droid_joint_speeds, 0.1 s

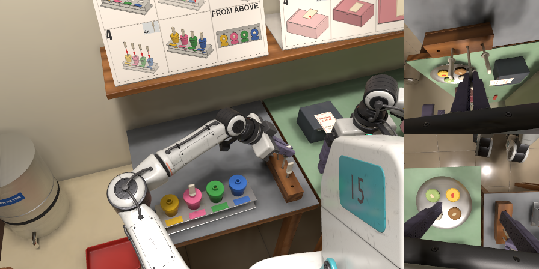R joints 122 40 -96 99 -63 101 -119, 422 -177 170, 0 0 -100, 0 100 0, 128. L joints 100 30 -91 90 117 -52 -26, 521 -51 126, 12 -70 -70, 99 17 0, 6. Torso joints 208. Base. Camera -87 225 932, 66 -2 -75, -9 -99 -5

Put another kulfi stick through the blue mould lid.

[0.00, -0.01, 0.00, 0.00, 0.00, 0.00, 0.01, 0.00, 0.09, 0.16, 0.11, 0.10, 0.06, -0.16, 0.03, 1.00, 0.000, 0.000, 0.000, 0.00]
